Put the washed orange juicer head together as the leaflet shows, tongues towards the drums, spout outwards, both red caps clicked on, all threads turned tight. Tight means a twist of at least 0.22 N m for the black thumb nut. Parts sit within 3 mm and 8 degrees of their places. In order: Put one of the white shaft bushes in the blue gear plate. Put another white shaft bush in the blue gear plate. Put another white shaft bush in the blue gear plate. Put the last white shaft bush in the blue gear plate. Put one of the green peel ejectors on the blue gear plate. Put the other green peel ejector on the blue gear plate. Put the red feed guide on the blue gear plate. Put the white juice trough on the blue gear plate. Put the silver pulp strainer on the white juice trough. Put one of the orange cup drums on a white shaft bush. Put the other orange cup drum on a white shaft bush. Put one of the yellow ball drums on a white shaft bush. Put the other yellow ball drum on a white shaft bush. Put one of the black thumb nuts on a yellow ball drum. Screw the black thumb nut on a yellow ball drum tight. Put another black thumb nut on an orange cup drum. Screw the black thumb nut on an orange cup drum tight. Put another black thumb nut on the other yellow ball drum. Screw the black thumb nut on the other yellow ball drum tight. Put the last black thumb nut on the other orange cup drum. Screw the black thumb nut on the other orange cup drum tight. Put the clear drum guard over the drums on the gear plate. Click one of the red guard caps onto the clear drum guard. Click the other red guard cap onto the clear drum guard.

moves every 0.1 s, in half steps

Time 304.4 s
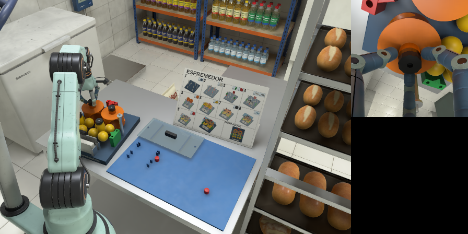C541 R395720530500600499463499407037t500473646i523513646m478513647e411625451

R500500500500400500500t500503501i497498501m504498500
R500500500500438500500t500503501i497498501m501500500
R500500500500486500500t500501500i498499499m503498499
R500500500502544500500t500507496i489494494m512493494
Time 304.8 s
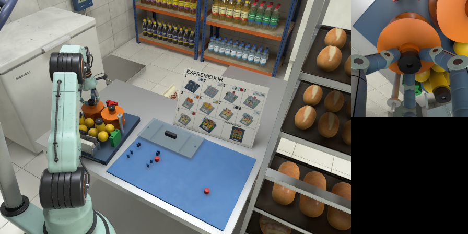C541 R395720530500600499493499400031t500477646i520512647m480512646e411625451

R500500500502588500500t500513493i481489489m520489489
R500500502500606500500t500513494m519488489
R502498502500610500500t500515493i477488487m522485486
R502498502500610500500t500517492i475487485m524483485
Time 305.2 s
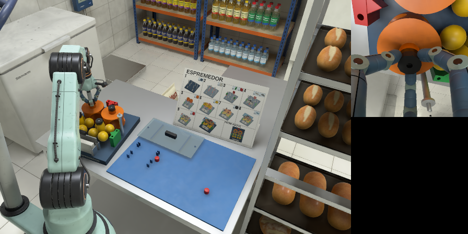C541 R394721530500600500425500434026t500479645i519510645m483512645e411624451

R502498502500612500500
R502498502500612500500m523483485
R502498502500608500500t500516492i476488486m522484485
R502498500500612500500i477488486m521484486
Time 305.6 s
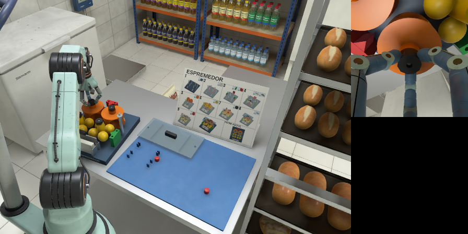C541 R394721530500600500401500512026t500479645i519510645m483512645e411625451

R502498500500612500500t500515493i477489487m520484487
R502498500500610500500
R502498500500610500500
R502498500500612500500i478489487m520484487
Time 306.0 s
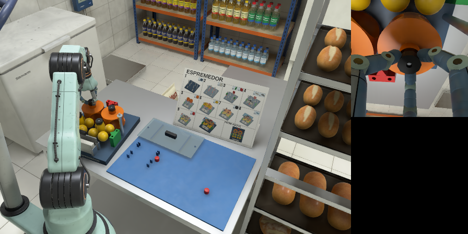C541 R394721530500600499442501581026t500479645i519510645m483512645e411625452

R502498500500610500500
R502498500500610500500
R502498500502608500500
R500498500502608500500
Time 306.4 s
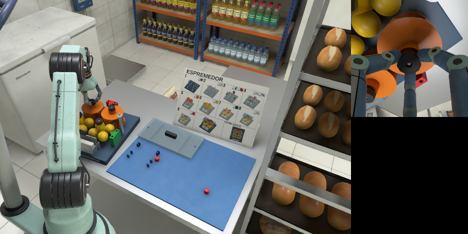C541 R395721530500600500521500598026t500479645i519510645m483511645e411625451

R500498500500608500500t500515493i478490488m519485487
R500498500500610500500
R500498500500610500500
R500498500500610500500
